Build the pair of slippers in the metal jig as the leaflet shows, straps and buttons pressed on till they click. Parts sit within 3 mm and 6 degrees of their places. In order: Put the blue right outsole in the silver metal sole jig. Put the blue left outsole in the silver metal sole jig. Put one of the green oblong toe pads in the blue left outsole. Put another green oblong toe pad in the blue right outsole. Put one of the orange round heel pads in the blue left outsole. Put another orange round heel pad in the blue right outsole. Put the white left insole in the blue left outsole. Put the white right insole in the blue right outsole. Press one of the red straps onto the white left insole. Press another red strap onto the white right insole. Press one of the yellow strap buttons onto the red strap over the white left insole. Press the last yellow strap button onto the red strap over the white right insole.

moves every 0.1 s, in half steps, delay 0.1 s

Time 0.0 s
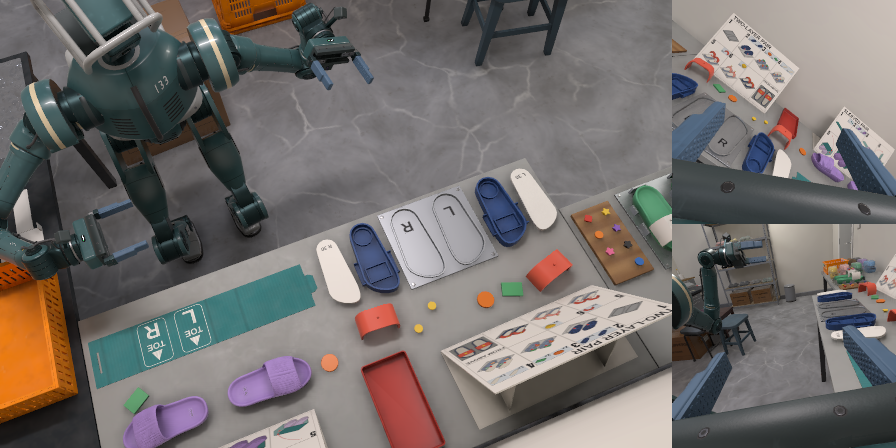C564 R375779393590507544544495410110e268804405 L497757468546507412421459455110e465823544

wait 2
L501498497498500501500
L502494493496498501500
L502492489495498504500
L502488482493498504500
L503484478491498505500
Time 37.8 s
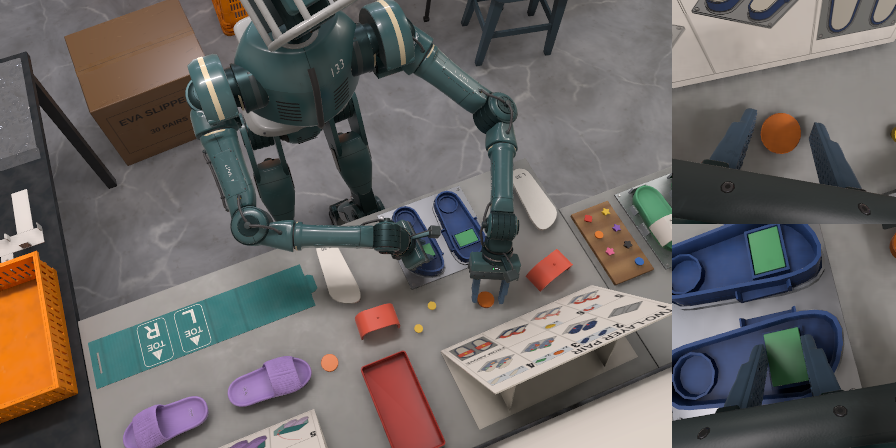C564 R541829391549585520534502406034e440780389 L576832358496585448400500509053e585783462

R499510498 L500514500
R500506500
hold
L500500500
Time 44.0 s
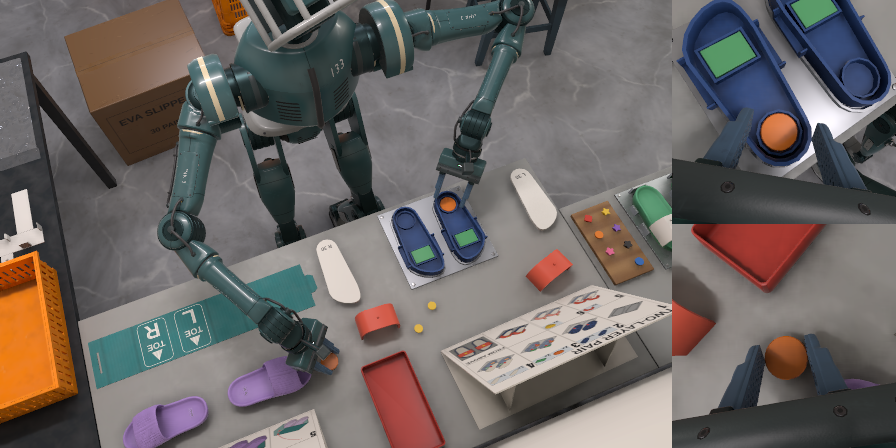C564 R480830324549585482466500406041e401777386 L558822424477585452409499541064e598758518

R522420541 L567458492502474499500
R540444573500502500500 L592480490502468499500
R553472594500502500500 L602496489502466499500
R557488599500504500500 L598502490502464499500
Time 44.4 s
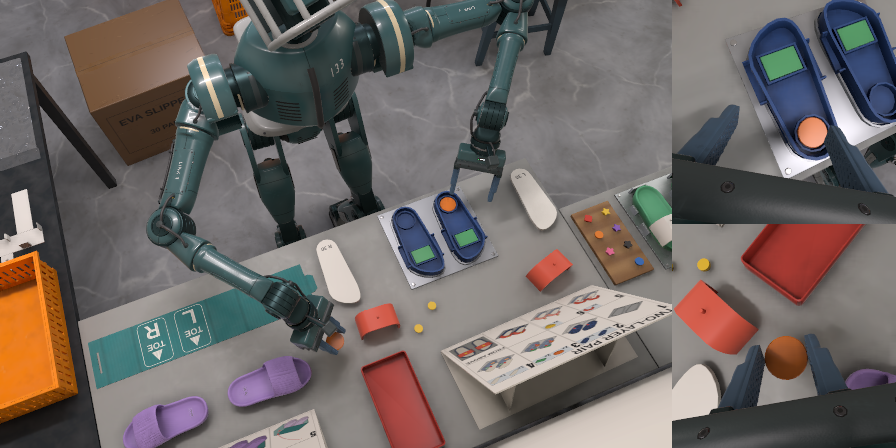C564 R488815337549585481464499407041e397771385 L576815422489586450402499520085e597752522

R558500601 L594506489502466499500
R558504603502502499500 L592508490504466499500
R556508601502502499500 L592510490504466499500
R558508601502502499500 L595510489501464497500
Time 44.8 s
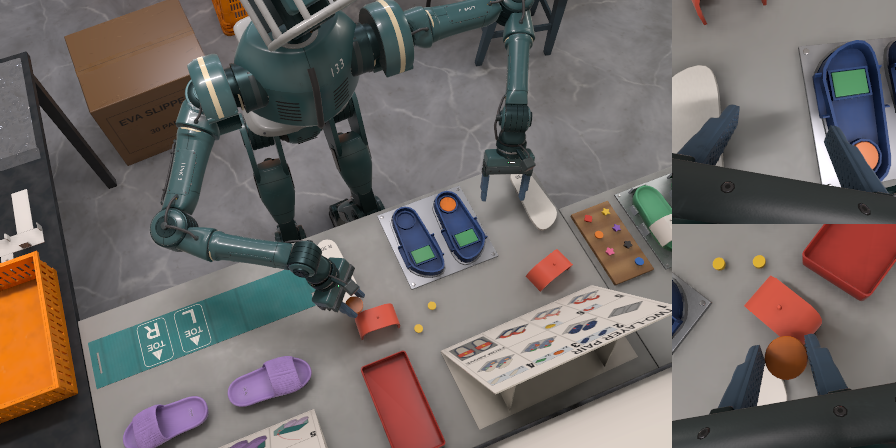C564 R498815355548585480462499407041e399772385 L592816420500587450400499498085e597753521

R557508599500504500500 L597512488502464499500
R558508601 L598518490504466499500
R556508601500502500500 L586522492502472499500
R556508601502502499500e566512501 L570526493502480499500
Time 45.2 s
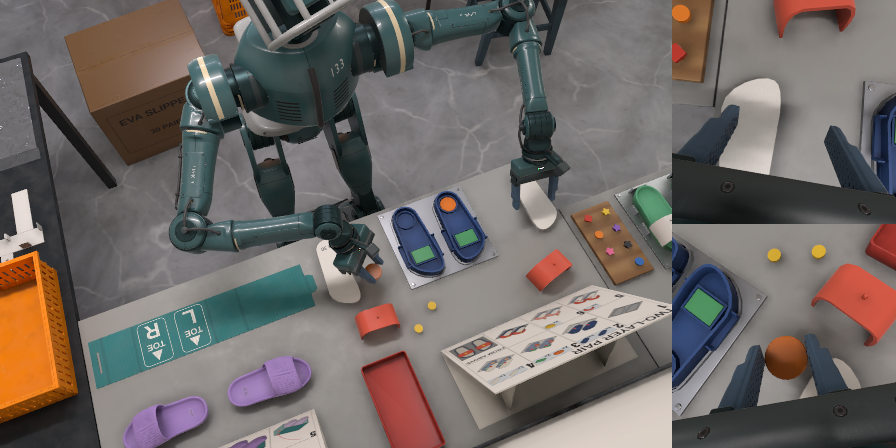C564 R511817378548585479460499408041e411777384 L614820417513588454404499472085e598758516

R556508601502504499500 L545526495502488499500
R558508601 L520526497499492498500
R557512599500502500500 L506518500499496498500
R554514598500502500500
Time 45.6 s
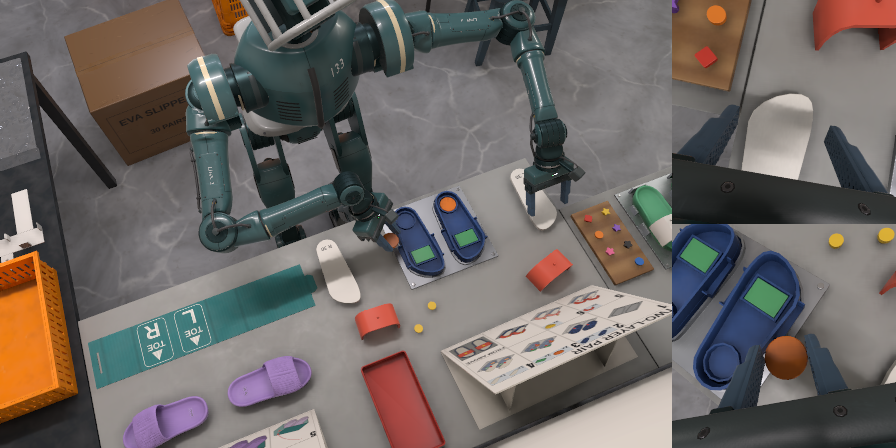C564 R523819399547585478458500409041e427780386 L621825417516588455406500465085e598761514

R549520587500502500500
R539524571
R524528545
R512526521
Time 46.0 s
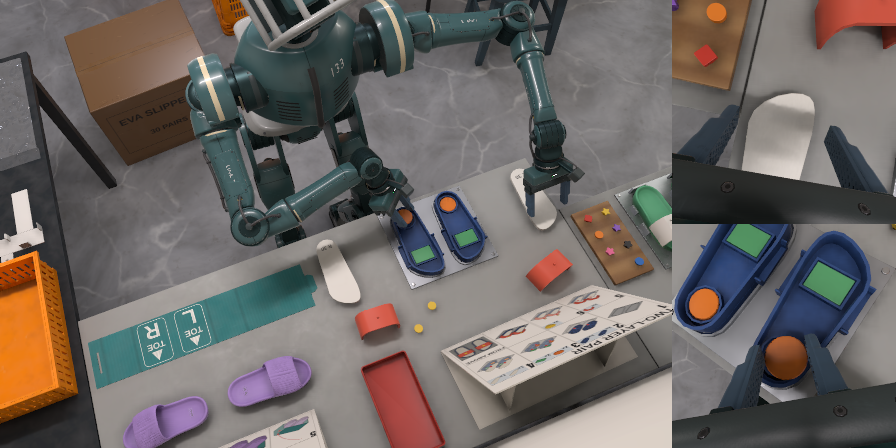C564 R531824414547585477457500410041e440785392 L621825417516588455406500466085e598761514

R504518505
hold
hold
hold
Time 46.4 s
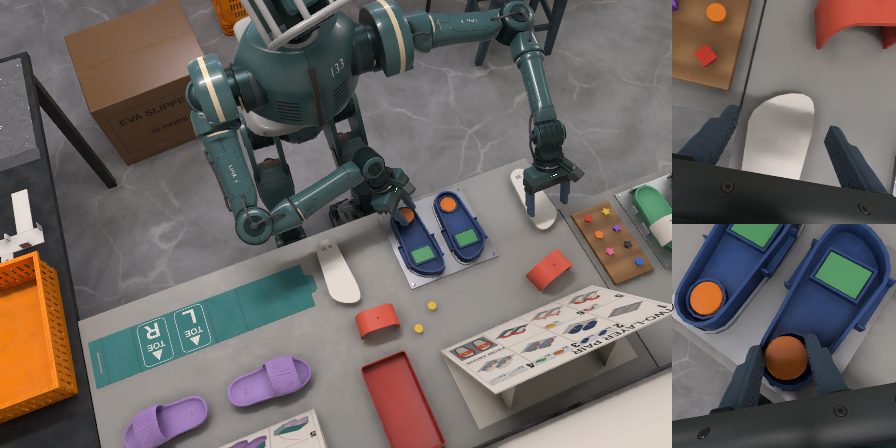C564 R532826415547585478457500410041e440786392 L621825417516588455406500466085e598761514

R501504497 L499512498
R502510493 L501524497
R502512493502502499500 L501530496
R501508497 L501528497500502500500
R500502500500500500500 L499522498
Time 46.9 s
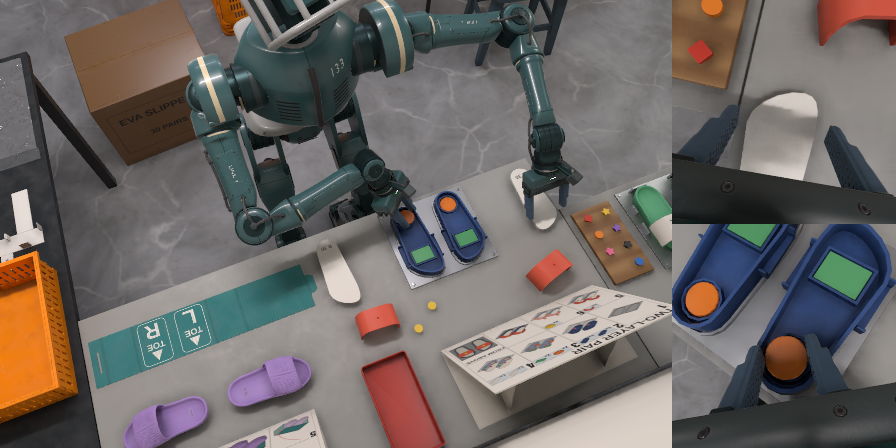C564 R532828414547585478457501410041e440787393 L621830416516588455406500466085e598764512

L500518500
R500500500 L500510500
hold
hold
